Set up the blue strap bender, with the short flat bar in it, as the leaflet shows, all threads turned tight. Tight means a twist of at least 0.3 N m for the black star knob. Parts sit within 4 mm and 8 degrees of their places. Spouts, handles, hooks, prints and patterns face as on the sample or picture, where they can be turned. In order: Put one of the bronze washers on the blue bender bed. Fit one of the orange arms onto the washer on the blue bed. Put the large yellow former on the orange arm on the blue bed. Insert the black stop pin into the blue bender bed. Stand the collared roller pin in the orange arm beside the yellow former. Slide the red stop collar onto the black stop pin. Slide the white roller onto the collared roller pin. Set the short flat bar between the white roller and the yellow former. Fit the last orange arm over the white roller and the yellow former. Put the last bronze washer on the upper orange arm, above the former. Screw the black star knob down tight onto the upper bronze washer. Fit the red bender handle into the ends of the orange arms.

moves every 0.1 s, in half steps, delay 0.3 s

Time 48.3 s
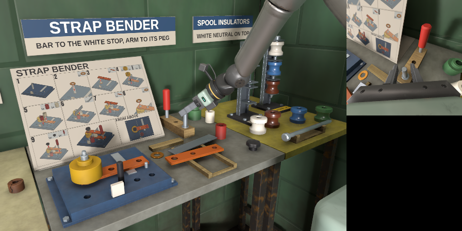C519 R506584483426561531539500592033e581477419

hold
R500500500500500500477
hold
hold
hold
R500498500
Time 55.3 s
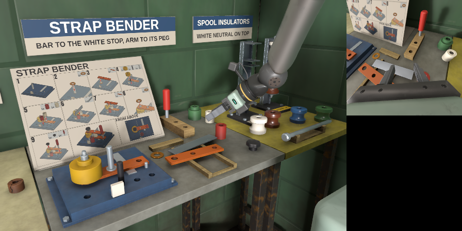C519 R531580465431563536547500588051e589464402

R514514512502504499500
R502512503
hold
R500502500
hold
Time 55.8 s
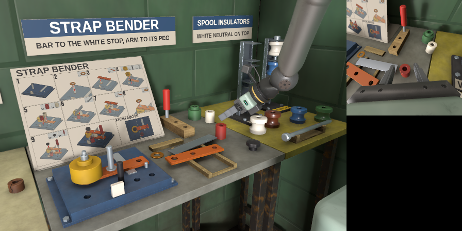C519 R541584474435563542554500584051e590467408

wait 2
R491510507
R480522513
R479536512
R485542510
R492538506
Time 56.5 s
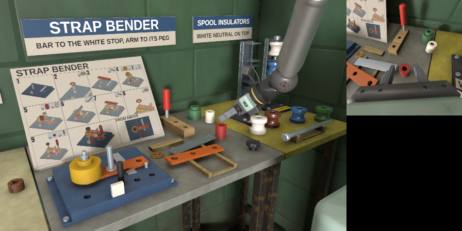C519 R541585474435563542554500584051e589468409

R498526501498500501500
R502512499
hold
hold
hold
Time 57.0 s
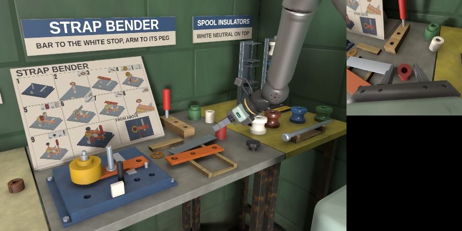C519 R537595476435563542554500584051e583475416

R500500500500500500481
hold
hold
hold
R500494500500500500494
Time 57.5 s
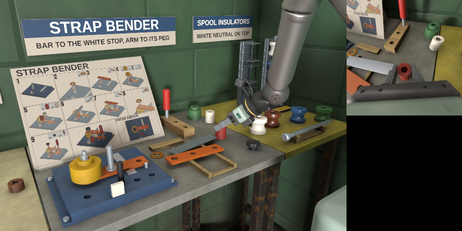C519 R537595476435563542554501584037e583475416

R500486500
R492468493502496499500
R481450479500490500500
R462442458500480500500
R444446438501472502500
R428456421501466502500e515476468
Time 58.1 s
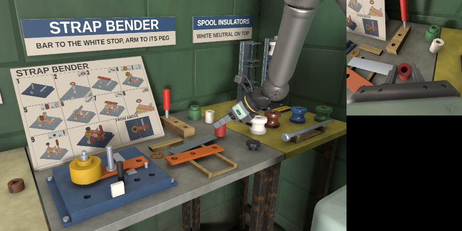C519 R536591475434564540552500585037e584473414

R424466415500464500500e507484474
R425474414500464500500e499490476
R424476412500464500500
R425478414500464500500
R425480414500464503500
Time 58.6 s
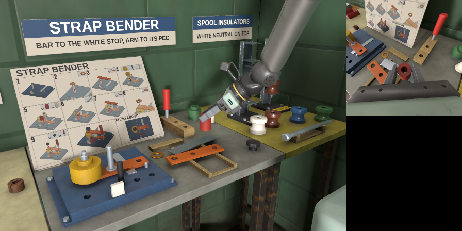C519 R519579456426564520526500596037e589465404

R425482414500464503500
R425482414500464500500
R427482413500464500500
R427482413498464501500
R427484413498464501500
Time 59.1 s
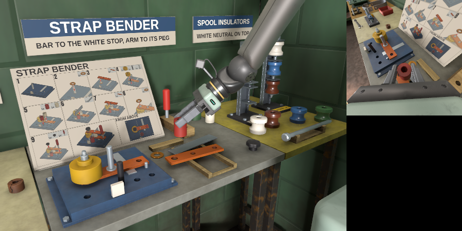C519 R498574432423563494492500600037e585464400

R428482414501466502500
R428482414501466502500
R429484416500464500500
R437490422498468501500
R448498437498478501500
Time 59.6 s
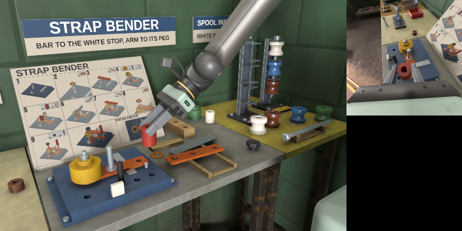C519 R478569408429563469459500591037e577467397

R465506459500486500500
R484512482
R498510497
hold
R500500500
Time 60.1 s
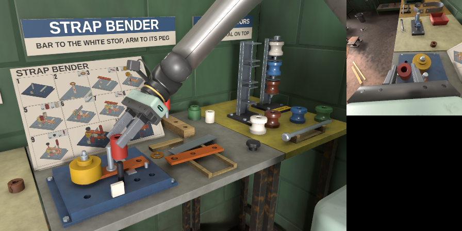C519 R464569391438563453440500580037e566473396

hold
hold
R501504502498498501500
R503508500497498502500
R501514502
R502520499
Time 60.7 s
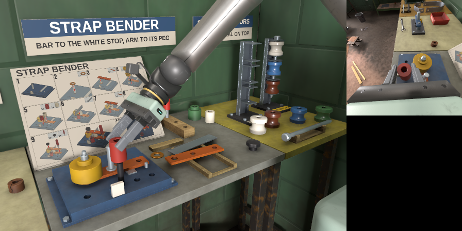C519 R464571391438563453440500580037e565474397

R500528500
R500536500
R500546500
R502552499
R501544502
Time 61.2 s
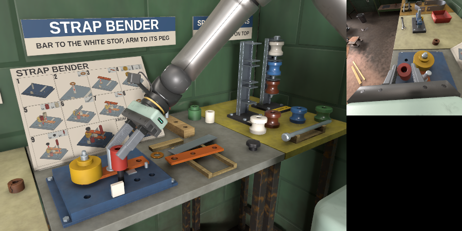C519 R464577391438562452439501579037e563477399

R501528502
R502512499
R502502499
hold
hold
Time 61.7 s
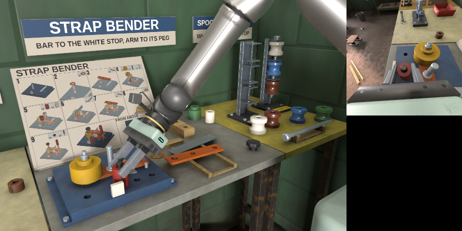C519 R464588391438562452439501579037e558483404

R500502500500500500514
hold
hold
hold
R500496500
R500490500
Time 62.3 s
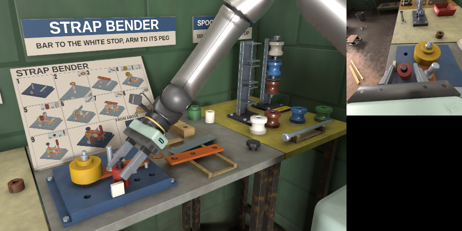C519 R464588391438562452439501579051e558483404

R506476508500504500500
R516458520502508499500
R529450541503516498500
R541452562502524496500
R550462580502528496500
R553476591503530495500
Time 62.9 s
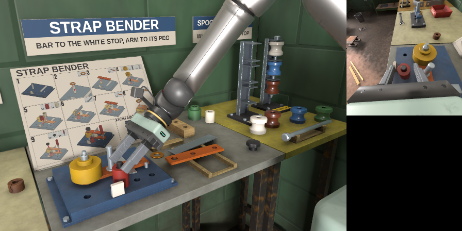C519 R466583393437563454442500581051e561479402

R554488592502530493500
R553494593501530494500
R554498595502530496500
R554502595502530493500
R553504593501530494500
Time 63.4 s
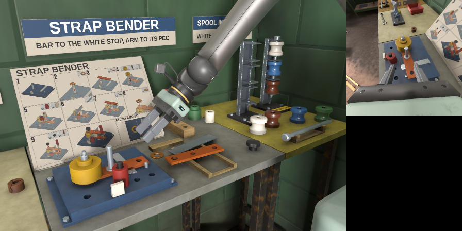C519 R479574414430567473465500594051e575469400

R553508593501530494500
R554508595501532494500
R554508595501532494500
R554510595501530494500
R554512595499530493500
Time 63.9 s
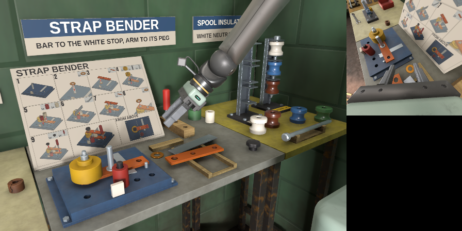C519 R494575441429570494493501600051e581467403

R554512595499530493500
R555510594501530494500e497510515
R555510594499532496500
R554510592498530494500
R555512594498530494500
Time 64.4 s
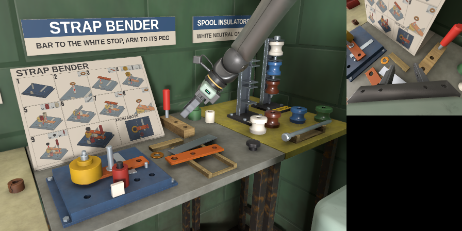C519 R508577467434574514522501598051e583469407

R554510592498530494500
R555510594498532494500
R557510592498532494500
R551512582498526497500
R541516569498520497500
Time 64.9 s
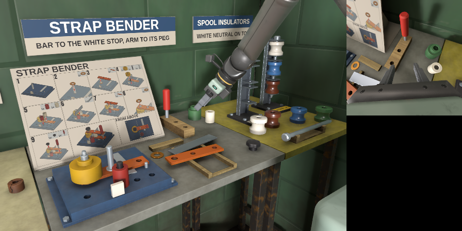C519 R523580493445578530549501587051e582473414

R530518548499514498500
R514516525502508499500
R506512508
R501508502
hold
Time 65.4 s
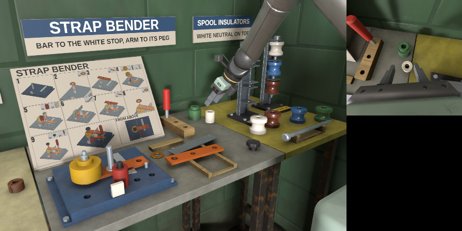C519 R536584513455580539567501574051e578481421

hold
hold
R489510509
R481522515
R481536515
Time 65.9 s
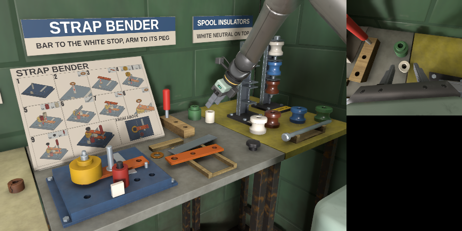C519 R537586514456580541568500573051e579482422

R486544511
R493538508
R497524502500500500500
R502510499
hold
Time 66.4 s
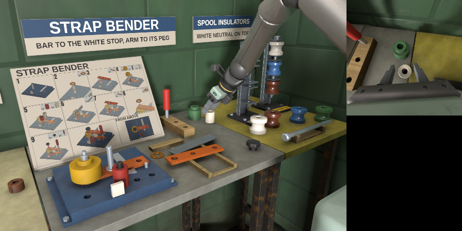C519 R533594517456580540568500574051e576487427

R500500500
hold
R500500500500500500481
hold
hold
hold
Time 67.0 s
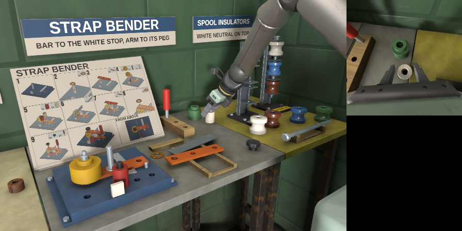C519 R533597517456580540568500574051e576489428

R500498500
R500490500
R498480497
R484470480500496500500
R470464458500492500500
R451464434500484500500
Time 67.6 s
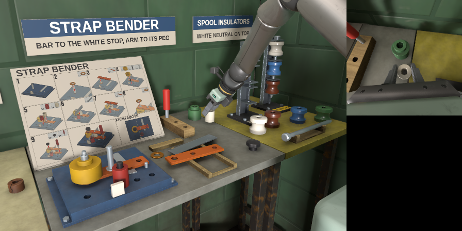C519 R533595517456580540568500573036e576489428

R442468419499478498500
R437474412499478498500
R435476411500478500500
R434476409498476501500
R434476409498476501500
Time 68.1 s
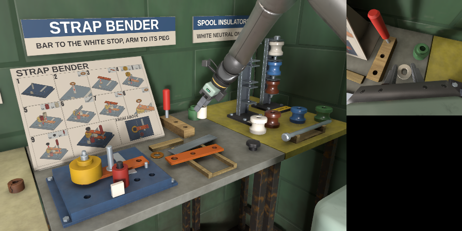C519 R521586502452581534558500582036e575481419

R435478411500476500500
R435480411500476500500
R433480411500478500500
R434480409500478500500
R436478408498476501500
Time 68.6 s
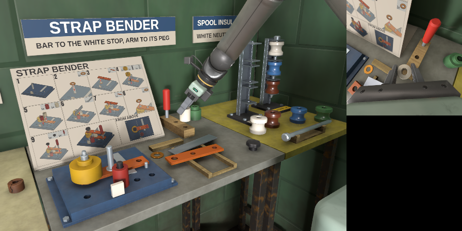C519 R503580477445580523538500592036e573474407

R437480410498476501500
R435480411500476500500
R434480409500478500500
R437480410500478500500
R437480410500476500500
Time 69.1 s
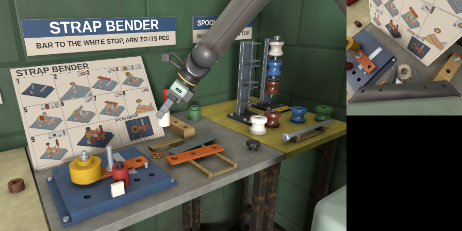C519 R486574452441580510517500599036e571470397

R435480411498476501500
R437480410498478501500
R437482410501478502500
R438484411501478502500
R448494427500482500500
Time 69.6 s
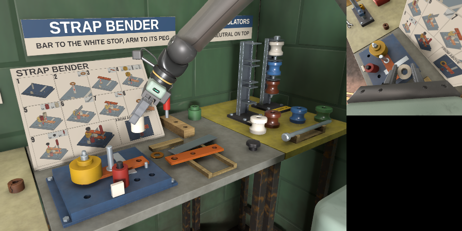C519 R468569427440580497495501600036e566470388

R461504447500488500500
R478510469498494501500
R491510489
R500508500
R500504500
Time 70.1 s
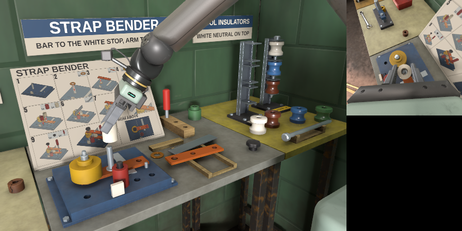C519 R455567407441580488479500598036e560473382

R500502500
hold
hold
hold
R500504500502500499500
R500510500
